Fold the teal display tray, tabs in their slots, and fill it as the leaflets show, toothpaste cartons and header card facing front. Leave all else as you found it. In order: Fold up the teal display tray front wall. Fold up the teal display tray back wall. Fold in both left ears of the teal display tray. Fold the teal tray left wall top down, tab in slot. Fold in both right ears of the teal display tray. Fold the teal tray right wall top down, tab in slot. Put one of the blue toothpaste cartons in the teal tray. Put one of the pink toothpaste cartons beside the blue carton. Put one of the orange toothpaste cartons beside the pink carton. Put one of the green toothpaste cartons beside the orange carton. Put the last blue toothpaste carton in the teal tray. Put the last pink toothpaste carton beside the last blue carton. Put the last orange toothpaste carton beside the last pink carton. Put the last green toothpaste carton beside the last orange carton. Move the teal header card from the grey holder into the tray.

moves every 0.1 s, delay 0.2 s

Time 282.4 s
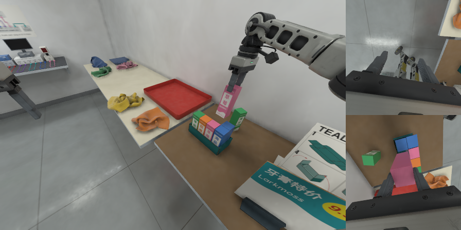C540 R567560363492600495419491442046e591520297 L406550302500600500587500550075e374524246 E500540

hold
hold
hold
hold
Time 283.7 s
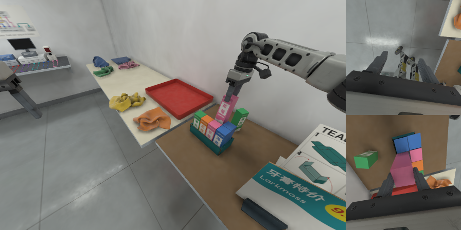C540 R568573362492600495420490441046e594527297 L406550303500600500587500550075e374524245 E500540

R500532499
R499529499
R499528499
R500528499
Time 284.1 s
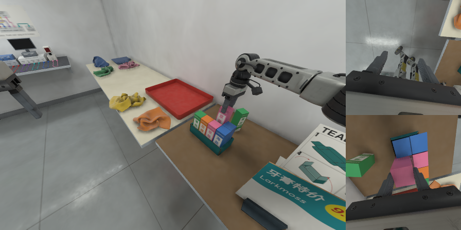C540 R568588361492600495420490441046e596533296 L406550303500600500587500550075e374524245 E500540

R500526499
R500519499
R500511499
R501506500
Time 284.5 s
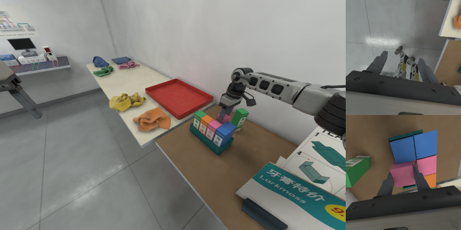C540 R568602360492600495420490441046e596540296 L406550303500600500587500550075e374524245 E500540

R501505500
R500504500
hold
hold
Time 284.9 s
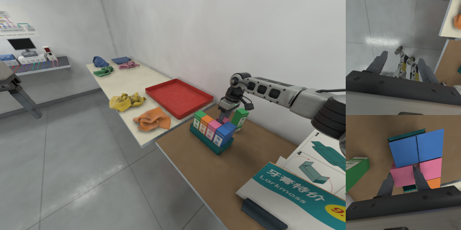C540 R568604361492600495420490441046e595541296 L406550303500600500587500550075e374524245 E500540

hold
R501501499500500500510
R501501499500500500508
hold
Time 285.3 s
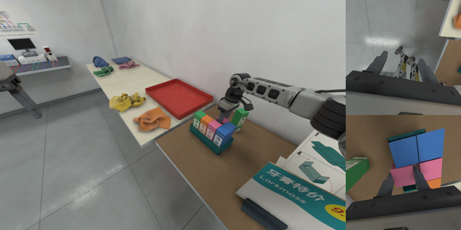C540 R568605361492600495420491441046e595541296 L406550303500600500587500550075e374524245 E500540

hold
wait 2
R501487500
R504474498500501500500
R510463495501503500500
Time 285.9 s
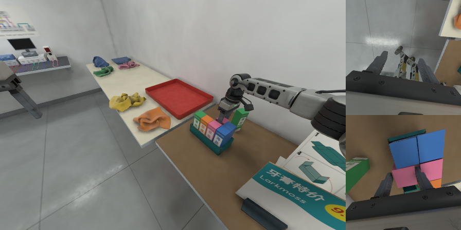C540 R568605360492600495420491441054e596541296 L406550303500600500587500550075e374524245 E500540

R516461491501504499500
R523462488501506499500
R529466485501507498500
R538469481502509498500
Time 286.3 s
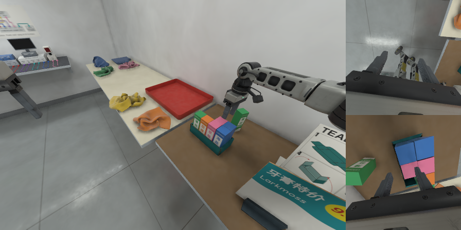C540 R572591358493600496418492444054e601535293 L406550303500600500587500550075e374524245 E500540

R545472477503511498504
R550476475503513497500
R552480474503513497503
R553484473504513498500
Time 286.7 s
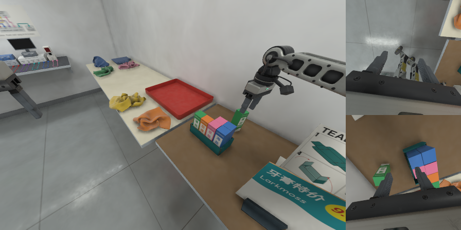C540 R587578350495600500411496455058e613529282 L406550303500600500587500550075e374524245 E500540

R554487473504514498503
R554490473504514498500
R554491473504514498503
R554493472504513498500
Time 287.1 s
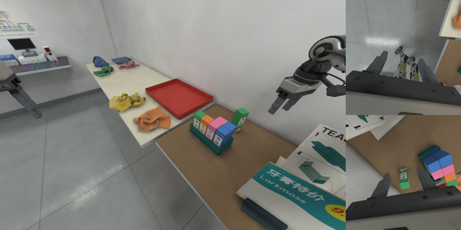C540 R613570338500600508403502476064e626529262 L406550303500600500587500550075e374524245 E500540

R554495472505513498503
R555496472505514499500
R555497472505514499503
R555500472505514499500
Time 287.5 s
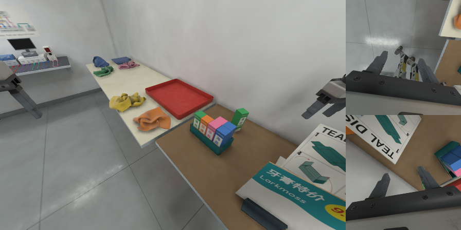C540 R633567327504599513400505493070e631530250 L406550303500600500587500550075e374524245 E500540

R555502472505514499503
R554504473506513500500
R554507473506513500500
R552512473506513500500
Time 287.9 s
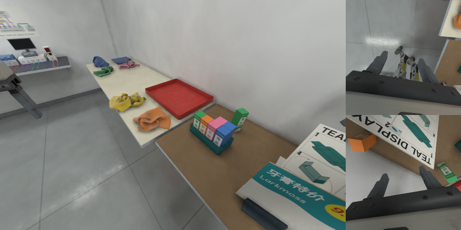C540 R659567314509597520402505517076e633532235 L406550303500600500587500550075e374524245 E500540

R550517475506512500500
R547524477505511500500
R542531478504510500500e500505496
R532536483504508500500
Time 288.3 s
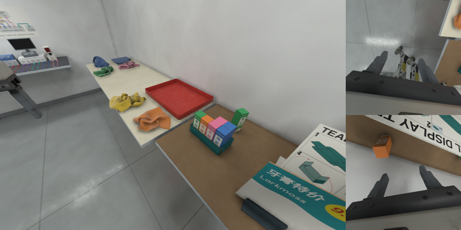C540 R681573302512595527406502535076e633532230 L406550303500600500587500550075e374524245 E500540

R522538489503506500500
R513535494
R506529497501501499500
R502516499
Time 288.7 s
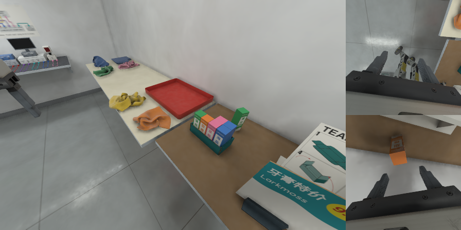C540 R693585296515594530411500545076e633533230 L406549303500600500587500550075e374524245 E500540

hold
R500500500
hold
R500502500
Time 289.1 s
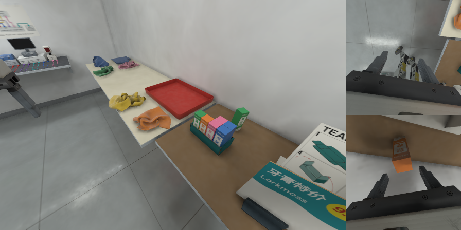C540 R695593295516594531411500545076e633533231 L406549303500600500587500550075e374524245 E500540

R500509501
R500518502
R501522503
R501522503
R500516502
